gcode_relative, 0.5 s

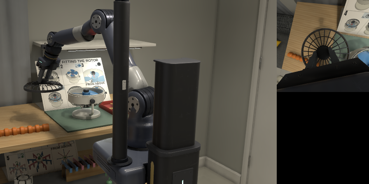R 636 250 1063, 36 22 -91, 52 -85 0, 38. Base. Camera -1064 634 1416, 85 -46 -24, -47 -88 3

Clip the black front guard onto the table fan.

G91 G1 X-10.3 Y-114.1 Z16.2 A-0.2 B0.1 C-8.3 S0.2
